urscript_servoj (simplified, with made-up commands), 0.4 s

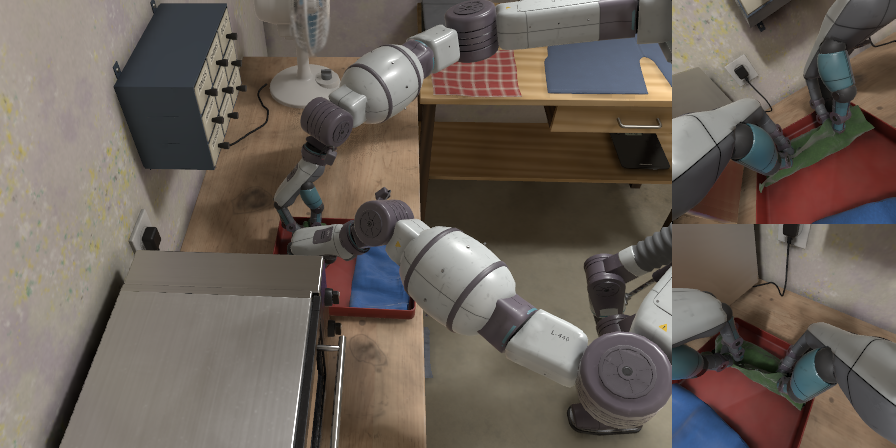R joints 103 15 -82 66 73 -61 50, 875 121 871, -32 29 -90, 95 16 -28, 0, tips 21 51 151, 31 67 154, 6 65 152. L joints 86 49 -66 98 37 -57 54, 861 232 877, 17 -7 -98, -99 1 -17, 0, tips 22 -49 154, 32 -64 156, 7 -61 153. Torso joints 436. Base. Camera 700 984 1855, 9 -67 -74, -100 -9 -4
right: servoj([1.7911, 0.2580, -1.4288, 1.1534, 1.2696, -1.0666, 0.8798])
right: rq_move(255)
right: set_thumb([0.021, 0.051, 0.151])
right: set_index([0.031, 0.067, 0.154])
right: set_middle([0.006, 0.065, 0.152])
left: servoj([1.5060, 0.8555, -1.1604, 1.7022, 0.6407, -0.9990, 0.9494])
left: rq_move(255)
left: set_thumb([0.022, -0.049, 0.154])
left: set_index([0.032, -0.064, 0.156])
left: set_middle([0.007, -0.061, 0.153])
set_torso([0.436])
set_base([0.000, 0.000, 0.0000])

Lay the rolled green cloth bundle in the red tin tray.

right: servoj([1.7883, 0.2695, -1.4291, 1.1800, 1.2617, -1.0704, 0.8965])
right: set_thumb([0.024, 0.067, 0.145])
right: set_index([0.029, 0.054, 0.149])
right: set_middle([0.006, 0.063, 0.151])
left: servoj([1.4911, 0.8670, -1.1556, 1.7271, 0.6204, -0.9944, 0.9697])
left: set_thumb([0.024, -0.074, 0.145])
left: set_index([0.029, -0.046, 0.148])
left: set_middle([0.006, -0.056, 0.151])
